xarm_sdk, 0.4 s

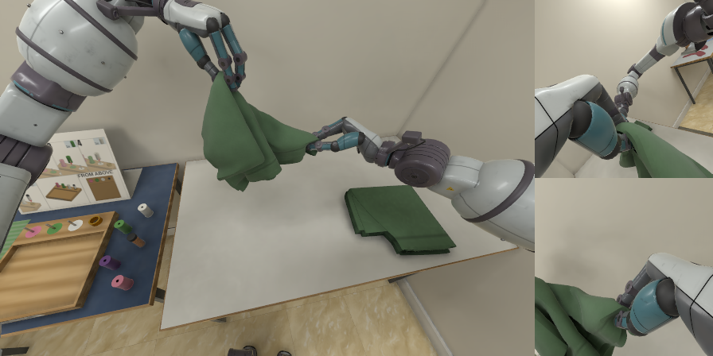R 617 -78 339, -1 93 -37, 99 8 15, 0, tips 22 45 154, 33 63 155, 5 60 153. L 601 136 498, -14 -40 -91, 30 85 -42, 0, tips 21 -45 154, 25 -65 155, 6 -62 153. Base. Camera 192 8 661, 65 7 -76, 11 -99 0
right.set_servo_cartesian([616.7, -78.4, 338.8, 157.3, -66.4, 115.4])
right.set_gripper_position(0)
right.move_thumb(21.7, 45.3, 154.1)
right.move_index(33.2, 62.8, 155.1)
right.move_middle(5.2, 60.1, 152.9)
left.set_servo_cartesian([600.5, 136.5, 498.0, -155.1, 0.2, 160.5])
left.set_gripper_position(0)
left.move_thumb(20.9, -44.9, 153.7)
left.move_index(25.3, -64.5, 155.0)
left.move_middle(5.5, -62.0, 153.5)
base.move(0.0, 0.0, 0.0)

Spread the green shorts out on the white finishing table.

right.set_servo_cartesian([616.4, -102.0, 413.5, 146.6, -60.0, 126.2])
right.set_gripper_position(4)
right.move_thumb(24.5, 75.1, 142.5)
right.move_index(28.1, 42.7, 146.5)
right.move_middle(6.1, 54.6, 149.7)
left.set_servo_cartesian([598.0, 145.5, 483.3, -155.1, 0.2, 160.4])
left.move_thumb(24.8, -73.5, 142.4)
left.move_index(29.0, -44.2, 146.5)
left.move_middle(6.9, -54.9, 150.2)
